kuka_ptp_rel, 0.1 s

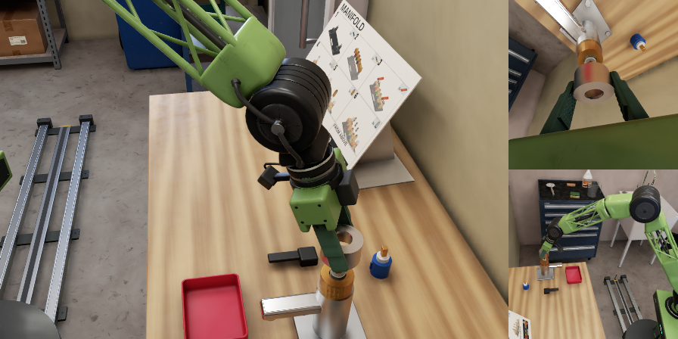R joints 9 35 93 0 30 0, 963 -140 1072, 37 -6 -93, 15 99 0, 55. Torso joints 621. Camera 908 -646 1616, -11 77 -63, 99 15 0

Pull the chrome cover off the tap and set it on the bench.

PTP_REL {A1 -0.65, A2 -0.21, A3 -0.20, A4 -0.17, A5 0.40, A6 0.27}
GRIP(46.1)
